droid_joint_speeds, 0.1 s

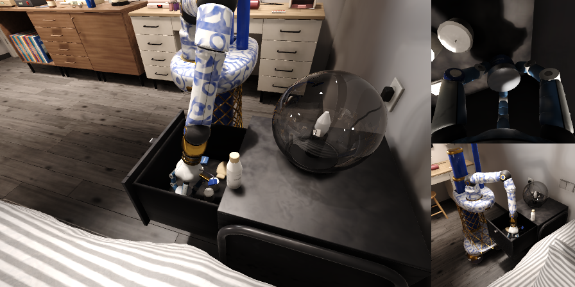R joints -35 73 -17 98 -4 5 78, 518 96 57, 22 -21 -95, 69 -66 30, 51, tips 0 -33 146, 29 16 146, -30 18 146. Torso joints 438. Camera 889 367 668, -70 -27 -66, -32 95 -5

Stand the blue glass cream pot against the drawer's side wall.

[0.13, -0.04, 0.11, 0.04, -0.35, -0.26, -0.43, 0.74, 0.000, 0.000, 0.000, 0.000, 0.000, 0.000, 0.000, 0.000, 0.000, 0.000]
